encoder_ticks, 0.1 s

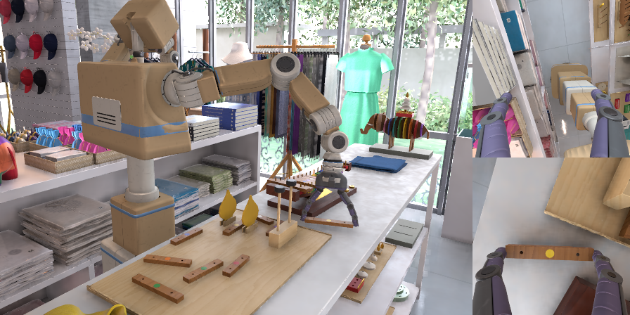R joints 111 39 132 80 27 28 23, 217 -677 27, -16 -8 -98, -47 88 0, 126, tips 0 -80 143, 0 75 146. L joints 130 35 -104 118 -84 32 -99, 332 239 255, 0 0 -100, 0 -100 0, 126, tips 0 75 146, 0 -74 147. Torso joints 565. Base. Camera -756 -1220 498, 70 67 -25, 69 -72 1
3313,2490,3544,2960,2354,2369,2309,126,0,-80,143,0,75,146,3523,2444,868,3386,1097,2416,920,126,0,75,146,0,-74,147,565,0,0,2048

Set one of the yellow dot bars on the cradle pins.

3333,2482,3530,2971,2357,2377,2311,123,0,-67,148,0,57,151,3523,2444,868,3386,1097,2416,920,126,0,75,146,0,-74,147,565,0,0,2048
